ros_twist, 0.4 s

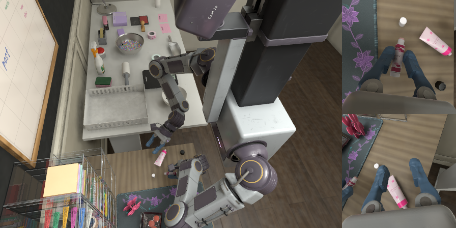R 299 -90 101, 70 42 -58, 51 -86 -2, 34. L 226 33 67, 61 -16 -78, -23 -97 2, 14. Base. Camera 316 394 1049, -12 -57 -81, -99 16 3

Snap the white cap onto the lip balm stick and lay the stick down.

right_twist: {linear: {x: -0.027, y: 0.126, z: -0.058}, angular: {x: -0.08, y: 0.06, z: 0.30}}
right_gripper: {position: 0.034}
left_twist: {linear: {x: 0.041, y: 0.046, z: 0.037}, angular: {x: -0.21, y: 0.01, z: -0.50}}
left_gripper: {position: 0.000}
cmd_vel: {linear: {x: 0.000, y: 0.000}, angular: {z: 0.000}}
